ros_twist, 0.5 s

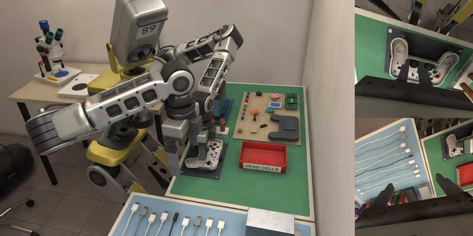R 354 -317 247, 0 0 -100, 0 100 0, 110. L 305 -66 35, 0 0 -100, -14 99 0, 23. Base. Camera 607 -848 738, -37 75 -54, 92 39 -9

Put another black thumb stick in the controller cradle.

right_twist: {linear: {x: 0.000, y: 0.000, z: 0.000}, angular: {x: 0.00, y: 0.00, z: 0.00}}
right_gripper: {position: 0.110}
left_twist: {linear: {x: 0.000, y: 0.000, z: -0.001}, angular: {x: 0.00, y: 0.00, z: 0.00}}
left_gripper: {position: 0.038}
cmd_vel: {linear: {x: 0.000, y: 0.000}, angular: {z: 0.000}}
